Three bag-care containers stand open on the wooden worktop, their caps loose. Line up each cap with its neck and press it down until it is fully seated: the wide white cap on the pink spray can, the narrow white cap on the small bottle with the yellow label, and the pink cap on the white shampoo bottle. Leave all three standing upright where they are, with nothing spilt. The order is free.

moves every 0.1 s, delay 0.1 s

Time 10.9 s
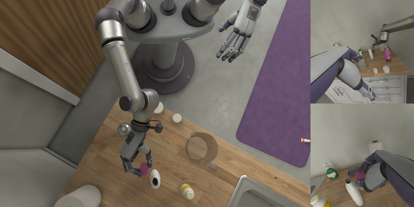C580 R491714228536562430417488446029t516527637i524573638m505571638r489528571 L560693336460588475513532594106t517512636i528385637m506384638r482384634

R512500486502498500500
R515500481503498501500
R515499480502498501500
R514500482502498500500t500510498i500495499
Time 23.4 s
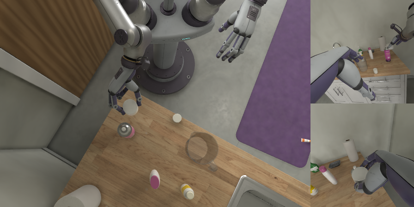C580 R476707281529570434409500460046t517519637i525582638m505582638r489528571 L560693336460588475513533594106t517512636i528385637m506384638r482384634

R470495490500503500500
R474503492499503500500
R482505494
R491503497
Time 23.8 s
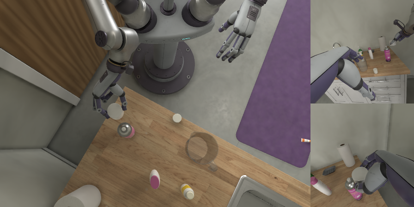C580 R465706278527569433407500463046t517519637i525582638m506582638r489528571 L560693336460588475513533594106t517512636i528385637m506384638r482384634

hold
hold
hold
R506500492501500501500
R511500483
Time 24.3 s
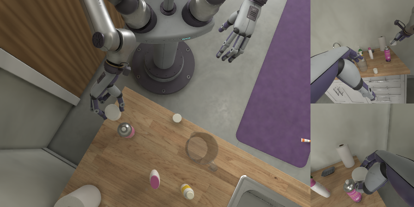C580 R464707278526569433407500463046t517519637i525582638m506582638r489528571 L560693336460588475513532594106t517512636i528385637m505384638r482384634

R513501478
R513500477500500500500
R513501479501500501500
R510501483
